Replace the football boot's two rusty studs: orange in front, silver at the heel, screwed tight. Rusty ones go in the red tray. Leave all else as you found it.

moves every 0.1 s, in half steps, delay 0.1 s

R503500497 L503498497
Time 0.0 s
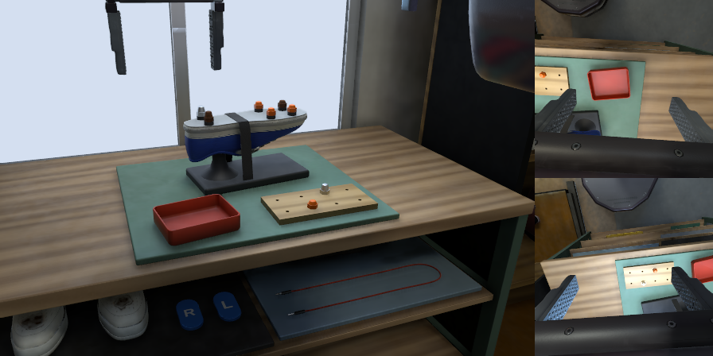C524 R559513414500600500405500469110e633415412 L468532406500600500405500469110e460442335

B501500496
B502499486
R503498500 L503498500 B504497473
B506496460
B508495449
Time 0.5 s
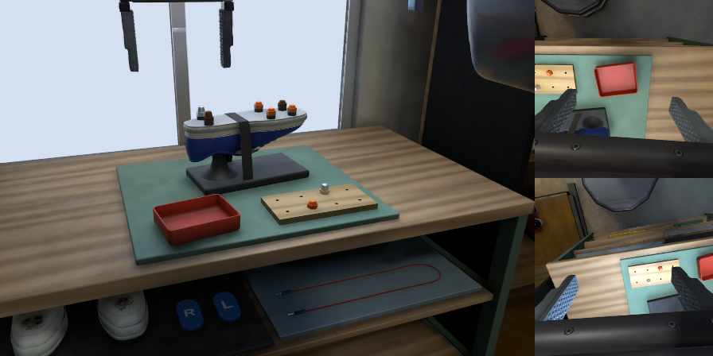C524 R564513417500600500403500476110e639415410 L474532416500600500403500476110e461442346

R507500502 B509495440
B510494434
B511493429
B511493427
B510493428
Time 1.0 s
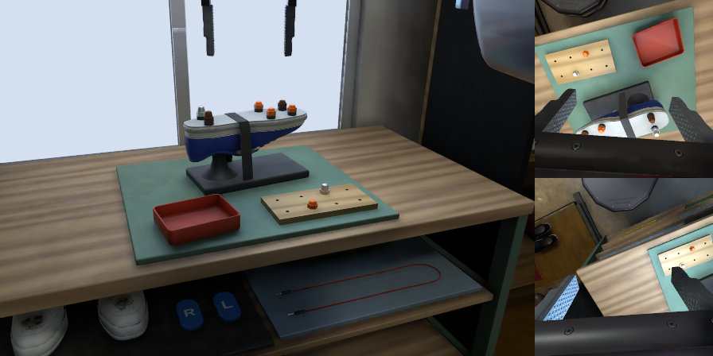C524 R587513426500600500400500502110e657415400 L499532449500600500400500502110e468442384

B510494432
B509494438
B508495446
B506496457
B505497469
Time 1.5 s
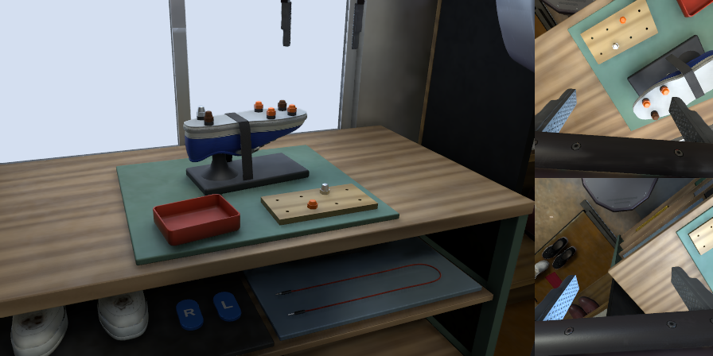C524 R608513428500600500403500524110e670415387 L528532470500600500403500524110e482442414

B503498481
hold
hold
hold
hold
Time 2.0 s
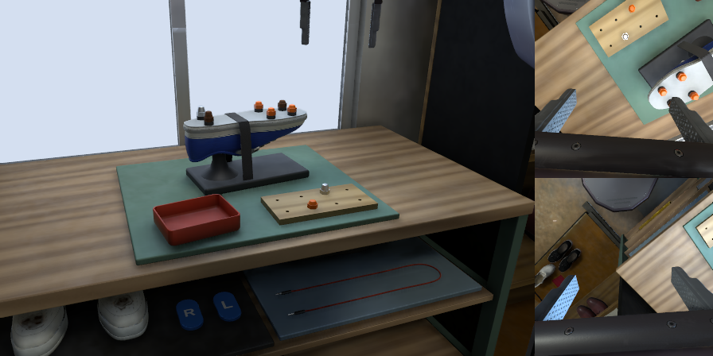C524 R611513428500600500404500527110e672415385 L532532473500600500404500528110e485442418

hold
L501500501500512500497e511484500
L494500506501528501488e518472499
L487502512501552501500e518476502
L483504517500574500485
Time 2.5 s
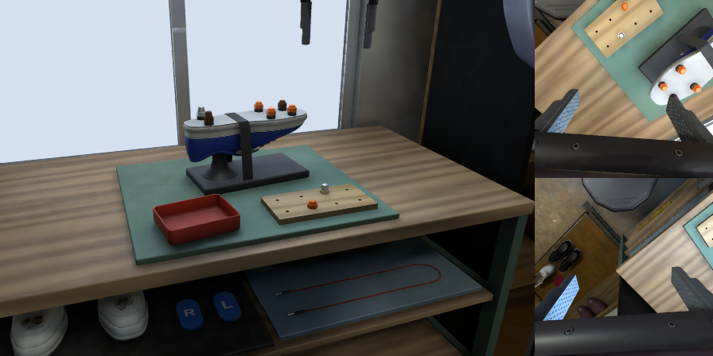C524 R611513428500600500404500528110e672415385 L531532474500600500409500542098e487439418

L480506519500588500500
L477506522500594500489
L478506524500596500500
L480506522500596500490
L480504522501596501500
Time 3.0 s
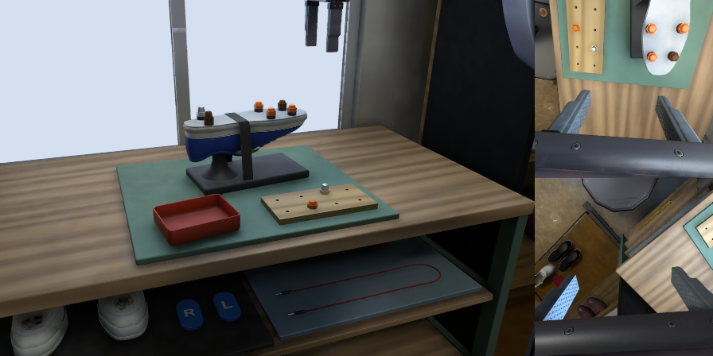C524 R611513428500600500404500527110e672415385 L524535482500600499482501598067e492434420

L478504524503594500490
L477506522501594499500e511500514
L477506522500596500489e507508519
L477506522500596500500e507510521
L478506524501594501491e511506520
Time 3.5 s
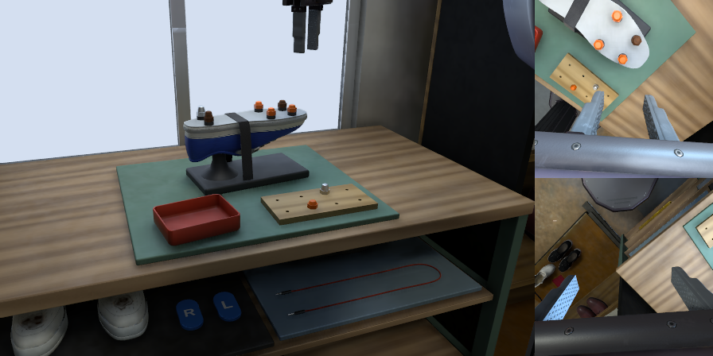C524 R611513428500600500404500527110e672415385 L517537489500600500567500574046e495433423

L481506521501590501500e507510519
L484504518500584500497e507508519
L488502514501562499500
L493500507500538500500
L496498501500518500500
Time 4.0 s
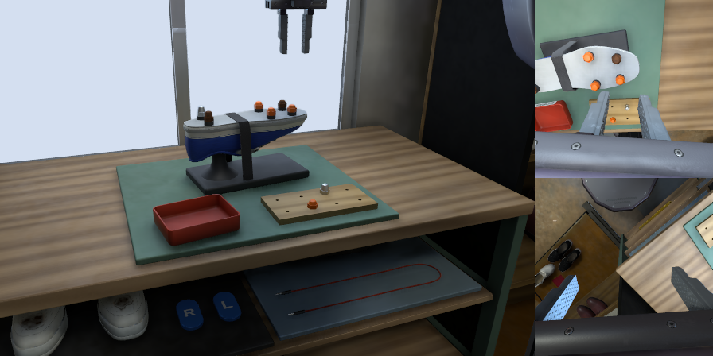C524 R611513428500600500404500528110e672415385 L513539494500600500598500520034e497434426

hold
hold
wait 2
L503498494
L504496493
hold
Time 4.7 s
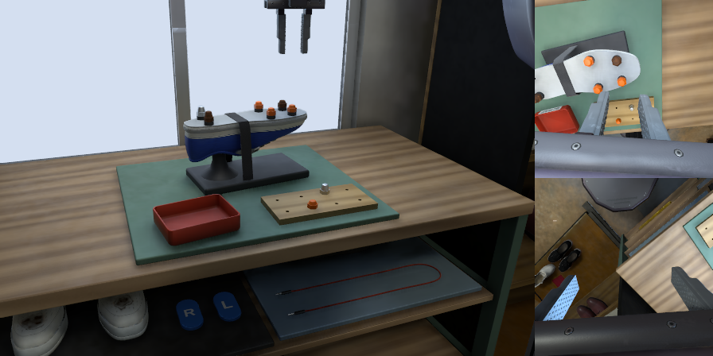C524 R611513428500600500404500527110e672415385 L513539494501600500599500515034e497434426

hold
hold
L499500499501510501500e497508506
L499506499501522501500e493514507
L499512501500542500500
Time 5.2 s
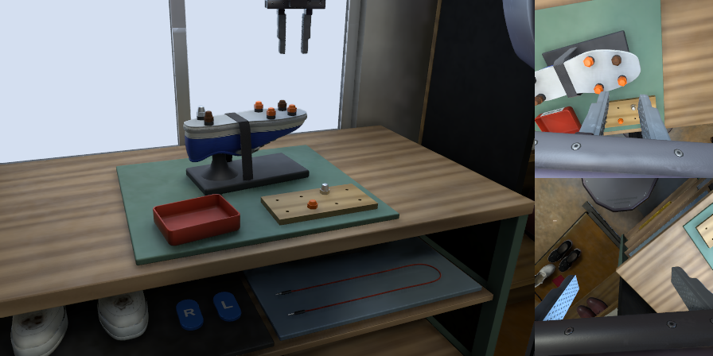C524 R611513428500600500404500527110e672415385 L513539494500600500600500507034e496435426

L496518504500560500500
L494526506500576500500e507510519
L494528506500588500497e505514520
L491530505500594500500e504516521
L491530505500594500500e509514521
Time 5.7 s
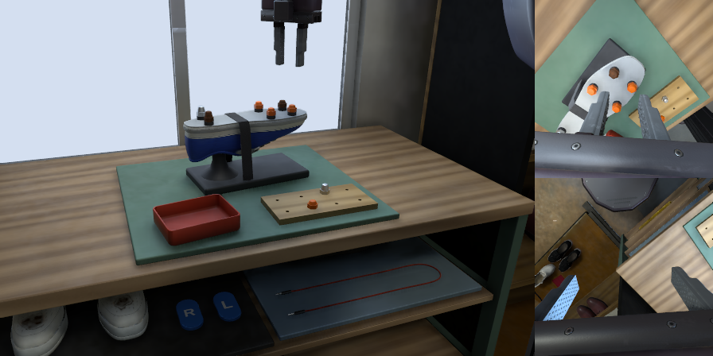C524 R611513428500600500404500528110e672415385 L511547496500600499578500437034e498437431

L491530505500594500500e507516521
L493528507501592499500e509514521
L496526504501582499500e510512519
L496522504501570501500e505514517
L497512503501548501500e505510514
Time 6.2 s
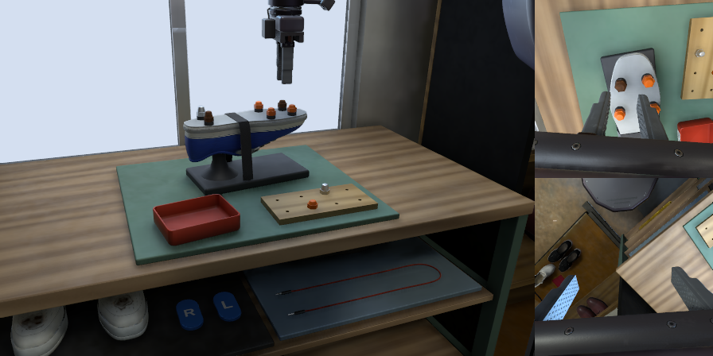C524 R611513428500600500404500527110e672415385 L509554498500600500514500401031e500440434

L499506499500528500500
L500502497500514500500
hold
hold
L500504497
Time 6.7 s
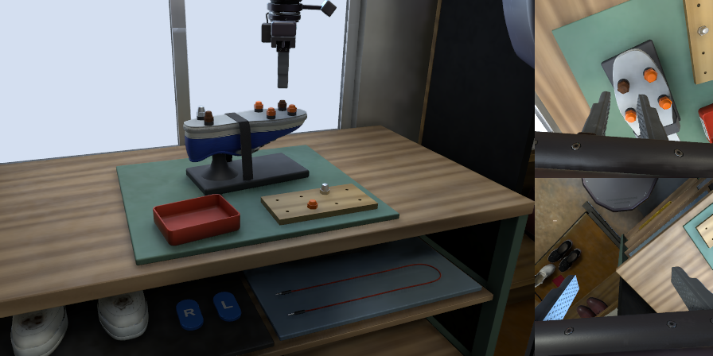C524 R611513428500600500404500527110e672415385 L508556499500600500494500400031e501441436

L500514497500500500497
L503526497
L501532499500498500500
L500530497
L501524496
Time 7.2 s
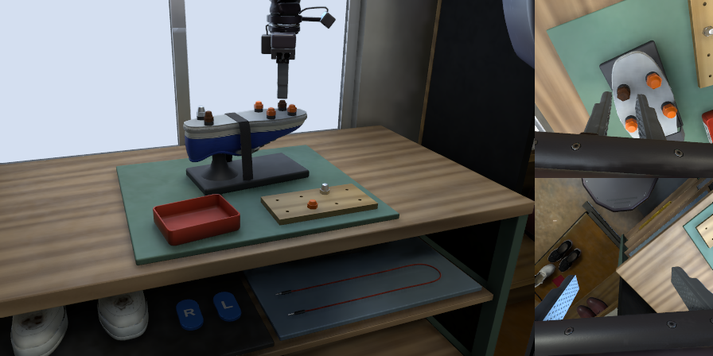C524 R611513428500600500404500528110e672415385 L508564499500600499495499400028e501445439

L503516497
L503510497
L500504497
L500500497
hold
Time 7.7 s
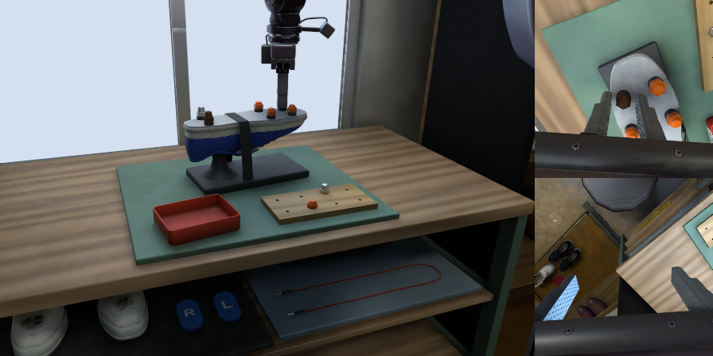C524 R611513428500600500404500528110e672415385 L508567499500600499495499400028e501446440

L503498497500500500472
hold
hold
L500496497
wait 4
L500496497501452501500
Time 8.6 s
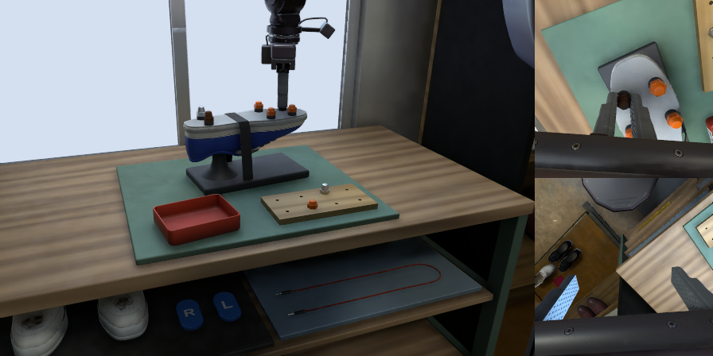C524 R611513428500600500404500528110e672415385 L509567499500600499495499400015e501446440

L500496497501402501500
L500496497501384499500
L501496496501382499500
L501496496501384501500
L501496496500384500500e480532497
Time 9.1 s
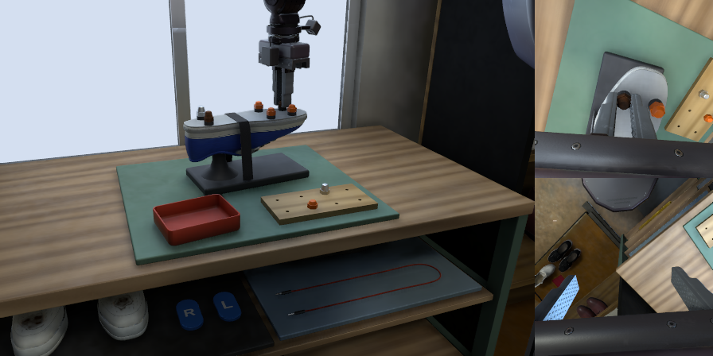C524 R611513428500600500404500528110e672415385 L508567499500600500577500436015e494453438

L501496496500384500500
L501496496500384500500
L501496496500384500500
L501496496500384500500
L501496496500384500500
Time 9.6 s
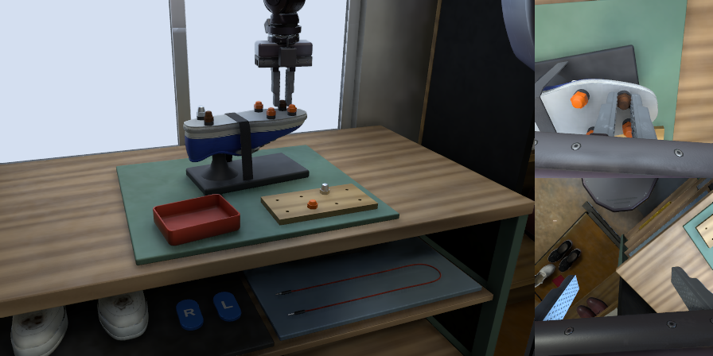C524 R611513428500600500404500527110e672415385 L508567499500600500595500531015e489459436

L501496496500384500500
L501496496500384500500e501506504
L501496496500384500500e507496507
L501496496499384501500
L501496496499384501500e506502506
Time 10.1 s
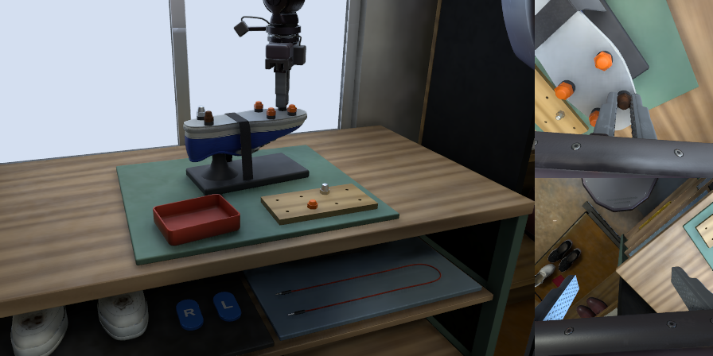C524 R611513428500600500404500527110e672415385 L508567499501600500514500599015e487462435

L501496496501384501500e506500506
L501496496501382501500e506498506
L501496496500382500500
L501496496500384500500e507500507
L501496496500384500500e510492507
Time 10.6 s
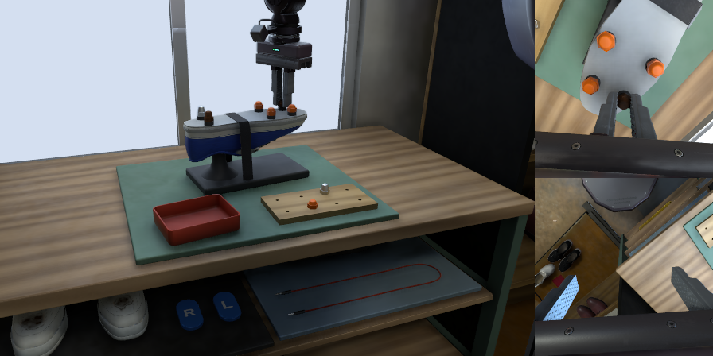C524 R611513428500600500404500527110e672415385 L508567499500600500411500546015e487462435

L501496496500392500511
L500496497500434500500
L500498497500478500500
hold
L503498497500506500500
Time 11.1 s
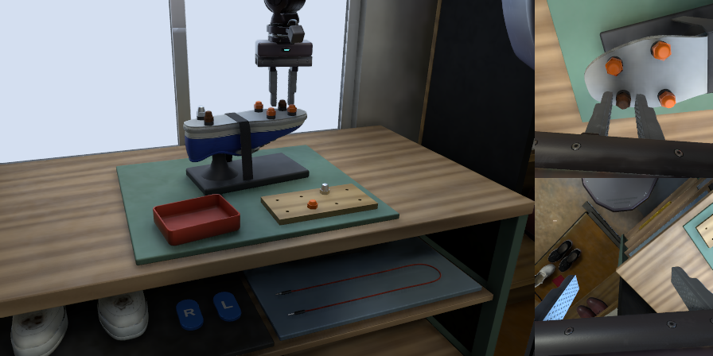C524 R611513428500600500404500528110e672415385 L508567499500600500401500485026e487463435

L503496497500542500500
L501496499500580500500
L501498499500602500500
L501498496500612500500
L501496496500616500500
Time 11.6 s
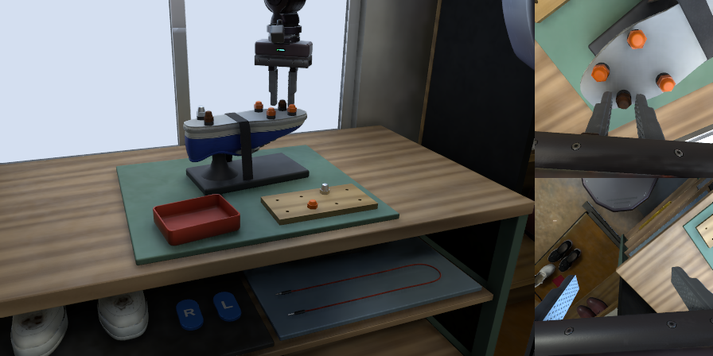C524 R611513428500600500404500528110e672415385 L508567499500600500411500546026e490459436

L501496499500616500500
L500498497500616500500
L501498496500616500500
L503498497500616500500
L501496499501616499500
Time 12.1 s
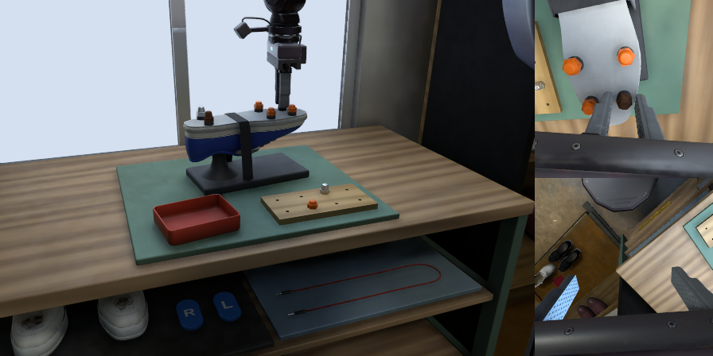C524 R611513428500600500404500527110e672415385 L508567499500600500503500600026e495451438

L500498497501616499500
L500498497500616500500e539472515
L501496496500616500500e535478513
L503496497501616501500e513496507
L500498497500616500500e500504503
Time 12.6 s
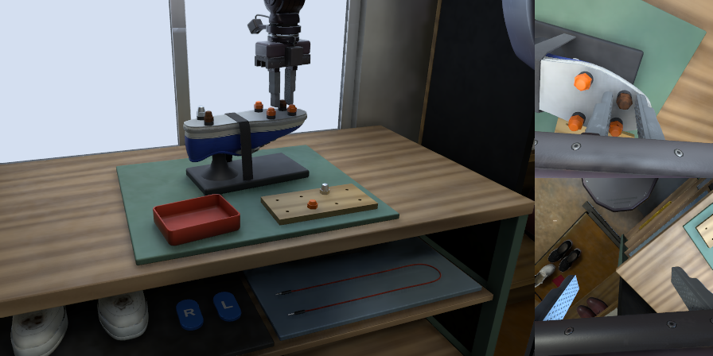C524 R611513428500600500404500527110e672415385 L508566499500600500591500541026e502445440

L500498497500616500500e501504504
L500498497500616500500e504502504
L501498496500616500500e504502504
L501498496500616500500e503504503
L503498497500616500500e501504504
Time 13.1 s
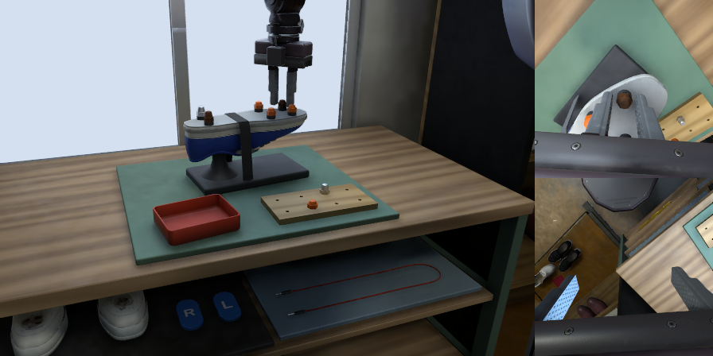C524 R611513428500600500404500527110e672415385 L508567499500600500577500436026e502446440

L503498497500616500500e501504504
L500498497500614500500e501504504
L500498497500606500500e508500506
L501496499500594500474
L503496497500560500500
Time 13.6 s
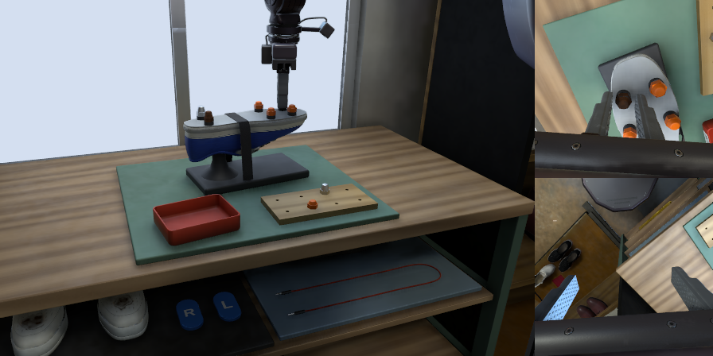C524 R611513428500600500404500527110e672415385 L508567499500600500482500402026e504444441

L503496497500524500500
L500498497500506500500
hold
hold
hold
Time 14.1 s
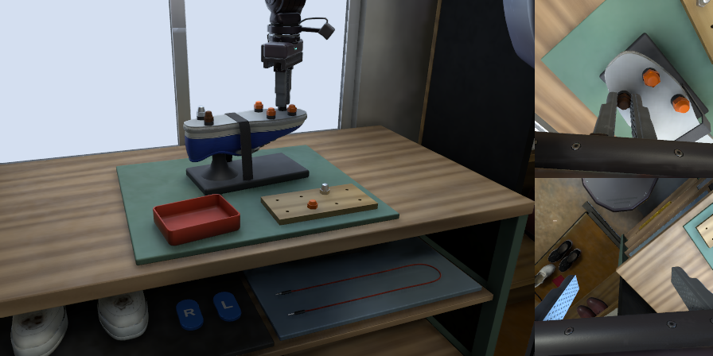C524 R611513428500600500404500528110e672415385 L509566499500600500463500407015e505444441

hold
L500498497500458500500
L500498497500414500500
L500498497500394500500
L500498497500386500500
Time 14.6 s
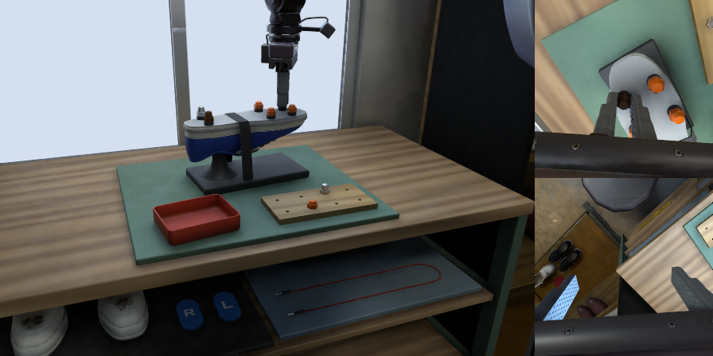C524 R611513428500600500404500528110e672415385 L509566499500600500495500400015e502445440

L499498496500384500500
L499498496500384500500e473534495
L500498494499384501500
L500498494500384500500
L500498494500384500500
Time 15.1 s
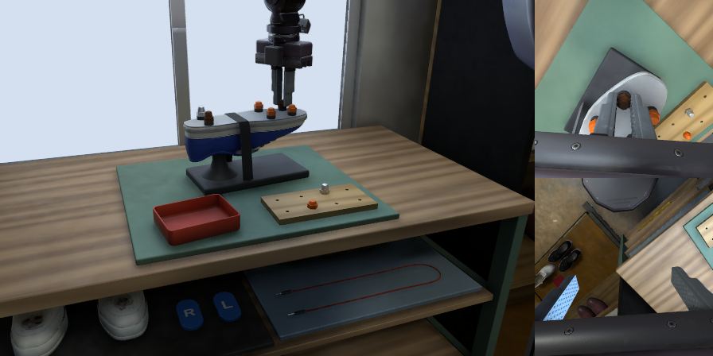C524 R611513428500600500404500528110e672415385 L509566499500600500587500450015e494453438

L500498494500384500500
L501498496500384500500
L503498494500384500500
L503498494500384500500e490528501
L503498494500384500500e496520504
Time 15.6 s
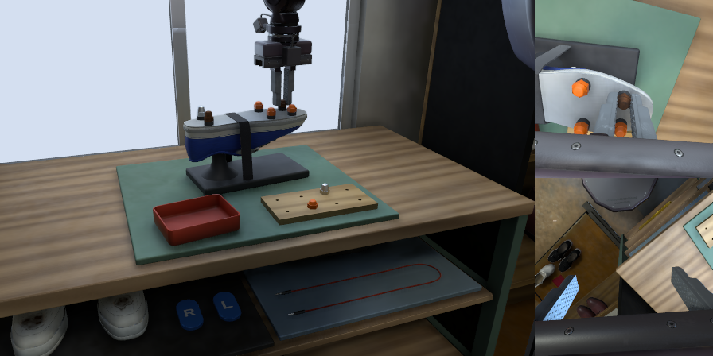C524 R611513428500600500404500527110e672415385 L508566499500600501583500556015e488459436

L503498494499384499500
L503498494500384500500e508498509
L501498496500384500500
L503498497500384500500e507498507
L503498497500384500500
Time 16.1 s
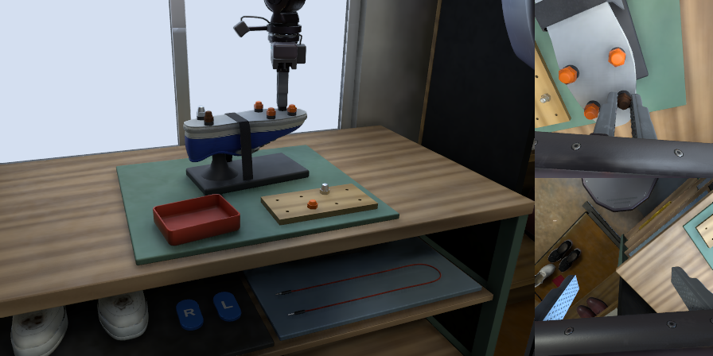C524 R611513428500600500404500527110e672415385 L508566499500600500475500597015e487462435

L503498497500384500500e508494506
L503498497500384500500
L503498497500386500500e506500506
L501498499500390500500
L501498499500402500511e506498506
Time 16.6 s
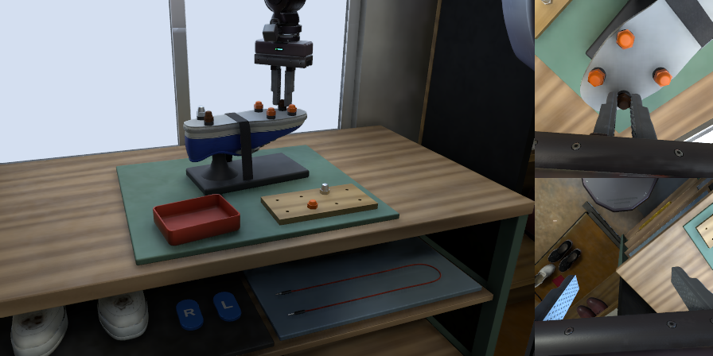C524 R611513428500600500404500527110e672415385 L508566499500600500405500531015e487462435

L501498499501442501500
L501498499501482501500
hold
L500498497500506500500
L501498496500540500500
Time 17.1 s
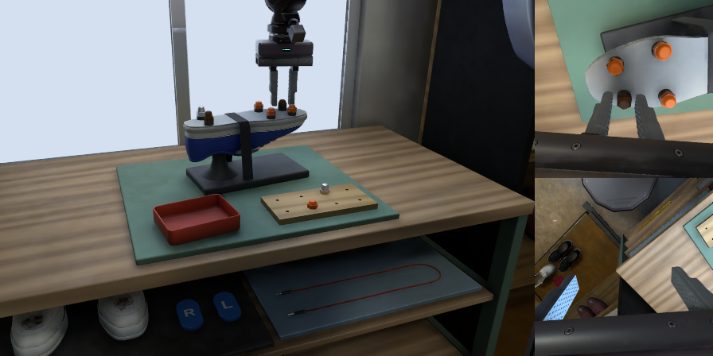C524 R611513428500600500404500528110e672415385 L508566499500600500401500486026e488462436

L501498496500580500500
L501496496500602500500
L501496499500612500500
L501498499500616500500
L501498496500616500500
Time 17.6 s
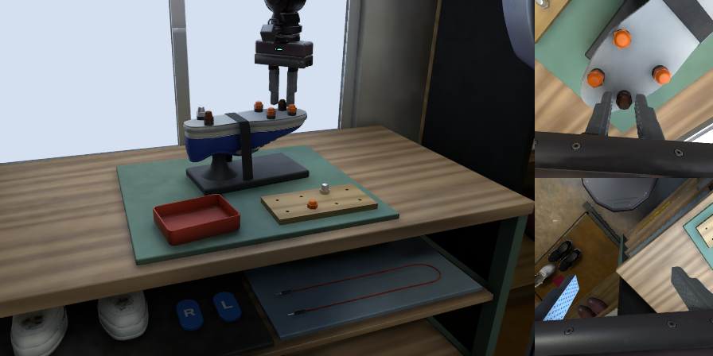C524 R611513428500600500404500527110e672415385 L508566499500600500417500556026e490458436

L500496497500616500500
L500496497500616500500
L503498497500616500500
L503498497500616500500e535472513
L500498497500616500500
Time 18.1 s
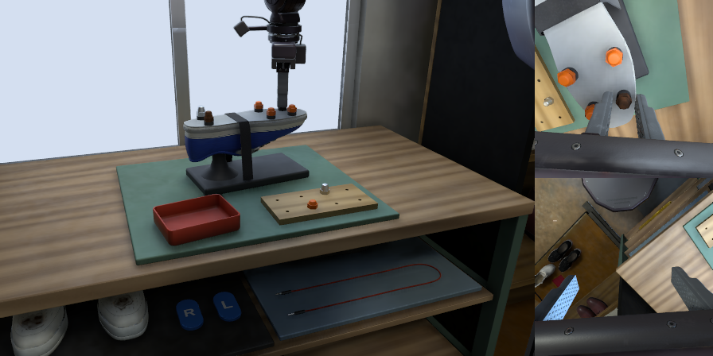C524 R611513428500600500404500528110e672415385 L508566499500600500514500599026e496451438

L500496497500616500500
L501498496500616500500e522486509
L501498496501616499500e507498504
L500498497501616499500e500504503
L500498497500616500500e501504504
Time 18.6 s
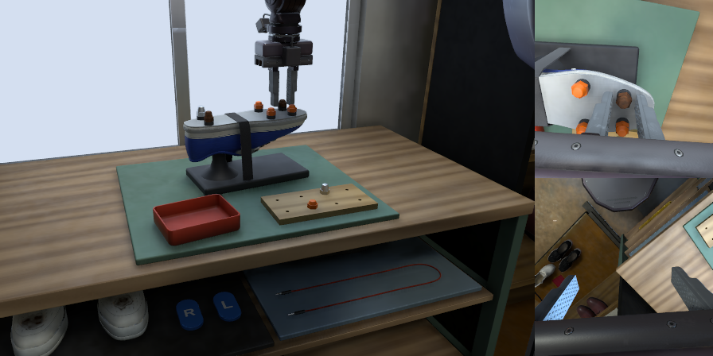C524 R611513428500600500404500528110e672415385 L508566499500600500598500520026e502445440

L501498499500616500500e503504506
L503498497500616500500e500506503
L503496497500616500500e500506503
L503496497500616500500e501504504
L500498497500616500500e504502504
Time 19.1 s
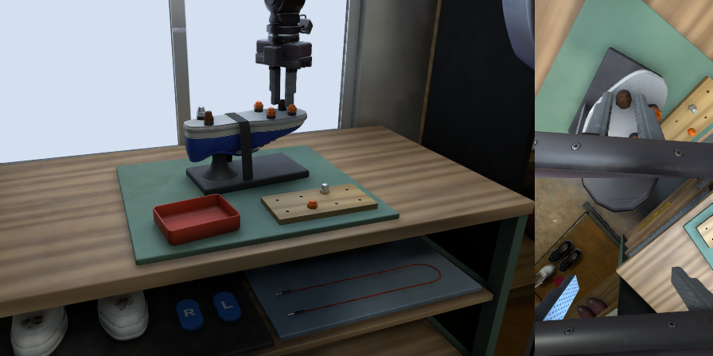C524 R611513428500600500404500527110e672415385 L508566499500600500570500428026e502446440

L499500496500616500500e501506504
L500498497500608500500e500506503
L501496499500594500474
L503496497500558500500
L503496497500524500500
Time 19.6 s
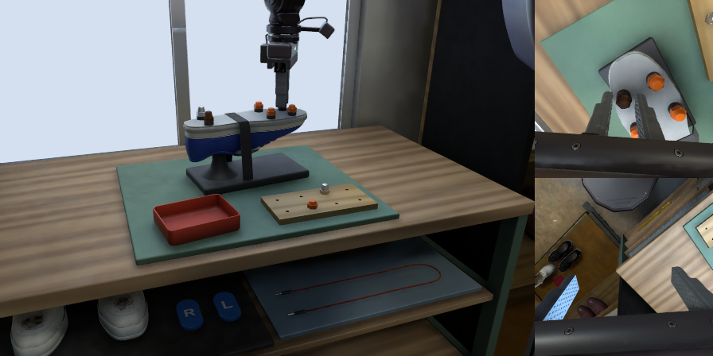C524 R611513428500600500404500527110e672415385 L508566499500600499469500405026e503444441

hold
hold
hold
hold
hold
L500498497501458501500
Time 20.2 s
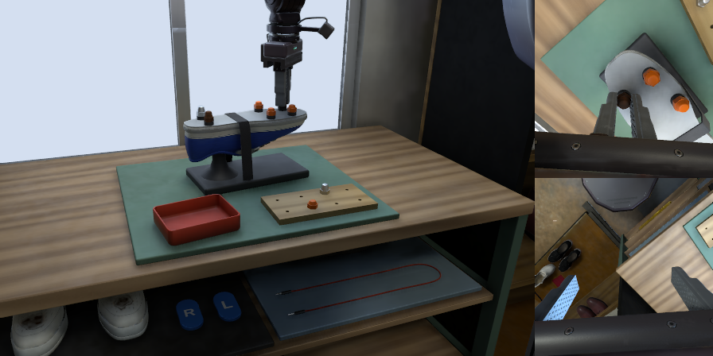C524 R611513428500600500404500528110e672415385 L508566499500600499464499407015e504444441

L500498497501414501500
L500498497500394500500e466530494
L500498497500388500500
L501498496500384500500
L501498496501384501500
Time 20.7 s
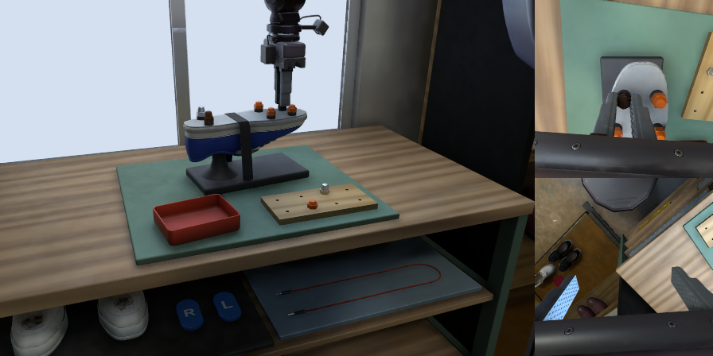C524 R611513428500600500404500527110e672415385 L508566499500600500557499418015e495451438

L501498496500384500500
L501498496500384500500
L501498496500384500500
L501498496500384500500
L501498496500384500500e489528500
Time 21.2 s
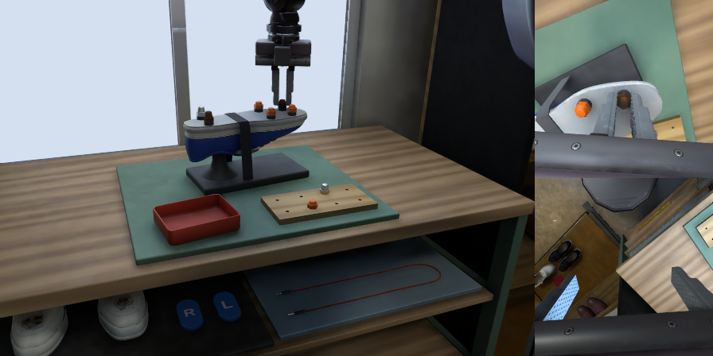C524 R611513428500600500404500527110e672415385 L508566499501600500600499504015e491456436

L501498496500384500500
L501498496500384500500
L501498496500384500500e501506504
L501498496500384500500
L501498496500384500500e507500507
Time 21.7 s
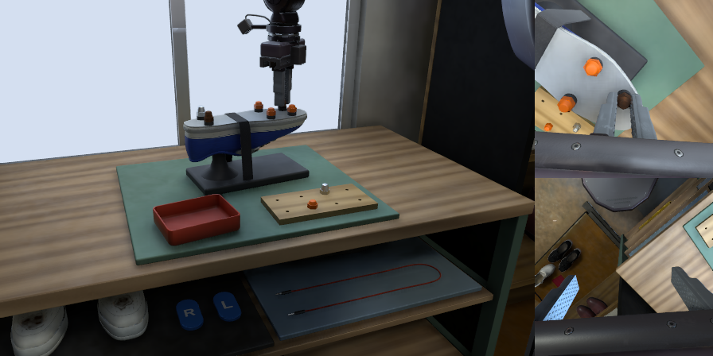C524 R611513428500600500404500528110e672415385 L508566499500600501530499595015e487462435

L501498496500384500500
L501498496500384500500e507498507
L501498496499384499500
L501498496500384500500e505504509
L501498496500384500500e508498509
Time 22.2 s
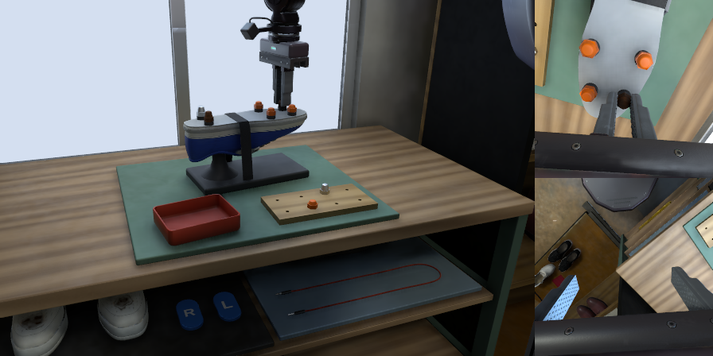C524 R611513428500600500404500527110e672415385 L508566499500600500436500576015e487462435

L501498496500384500500
L501498496500390500500e507500507
L501498496500404500511
L500498497500442500500
hold
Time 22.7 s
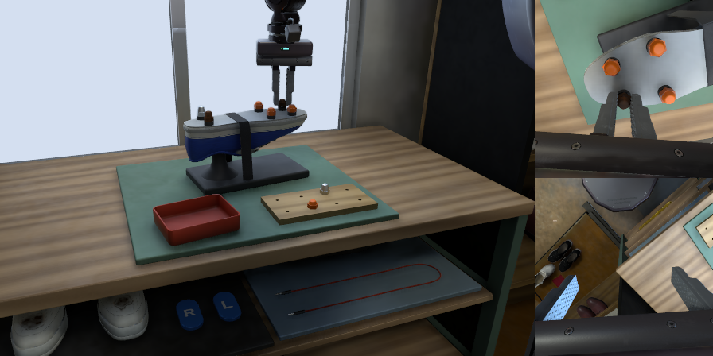C524 R611513428500600500404500527110e672415385 L508566499499600500401499489015e487462435

L500498497500496500500
hold
hold
L503498497500508500500
L503498497500542500500
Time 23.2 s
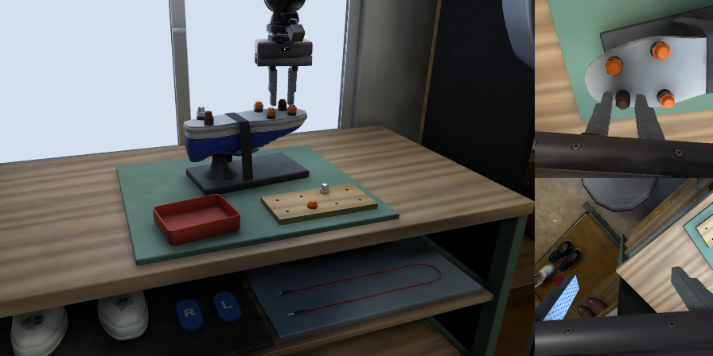C524 R611513428500600500404500527110e672415385 L508566499500600499401500487026e487463435

L503496497501580499500
L501496499500602500500
L500498497500612500500
L500498497500614500500
L503498497500616500500
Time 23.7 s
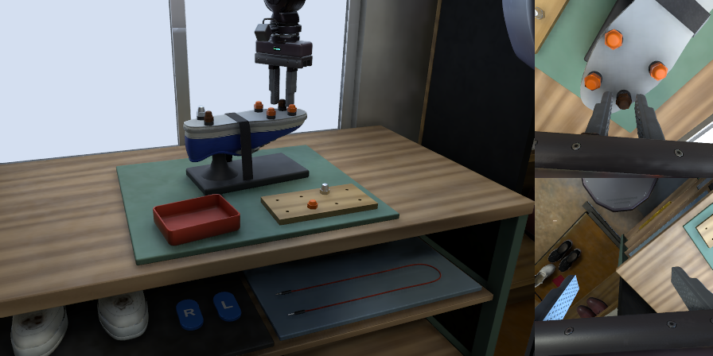C524 R611513428500600500404500528110e672415385 L508566499500600500431500573026e490457436

L501498496500616500500
L500496497501616499500e527470510
L501496499503616500500
L503496497501616501500
L501498496500616500500
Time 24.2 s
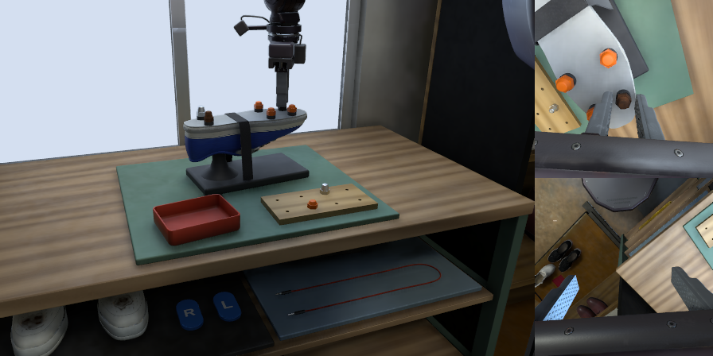C524 R611513428500600500404500528110e672415385 L508566499500600500535500594026e497449438

L500498497500616500500
L500498497500616500500
L501498499500616500500e515494507
L503498497500616500500e499506501
L500498497500616500500e497508503
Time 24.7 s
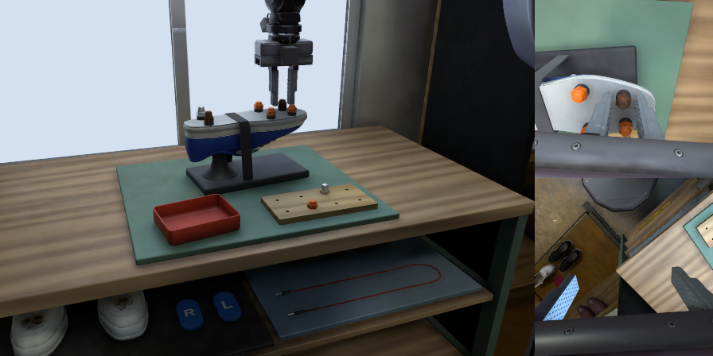C524 R611513428500600500404500527110e672415385 L508566499500600500600500509026e502445440

L500496497500616500500e501504504
L501498496500616500500e504502504
L501498496500616500500e504502504
L503496497500616500500e501504504
L501498499500616500500e501504504
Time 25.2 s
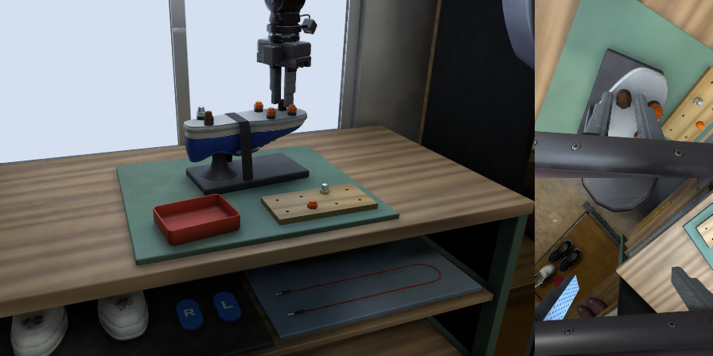C524 R611513428500600500404500527110e672415385 L509566499500600500552500415026e502445440

L500498497500614500500e501504504
L500498497500608500500e507500504
L501498496500594500474
L501498496500560500500
L503496497500524500500
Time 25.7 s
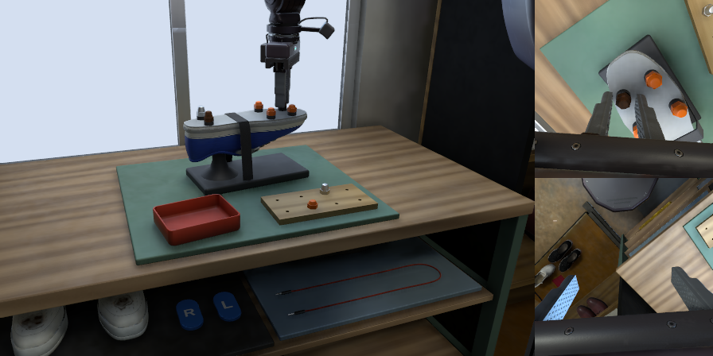C524 R611513428500600500404500527110e672415385 L508566499500600500466500406022e504444441

L501496499500506500500
hold
hold
hold
hold
hold
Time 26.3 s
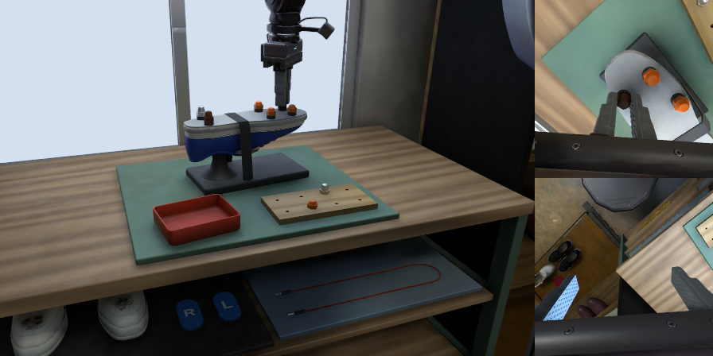C524 R611513428500600500404500527110e672415385 L508566499500600500463500407015e505444441

hold
hold
hold
L500496497500458500500
L500496497500414500500
